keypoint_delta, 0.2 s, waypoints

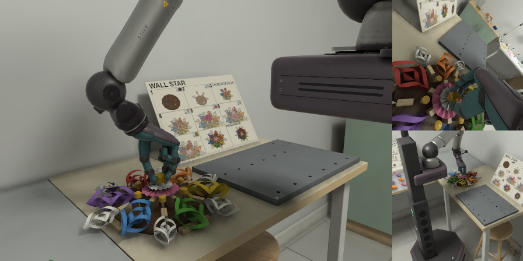R -91 273 687, 4 100 -5, 77 0 64, 17, tips 15 29 124, 23 61 125, 5 60 124, -10 43 56, -22 42 51. Base. Camera 339, -1 24 97, 100 3 0

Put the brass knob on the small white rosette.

R504501501496500518483500473t503520494i498492497m500491496r500500500l500500500 B500500500
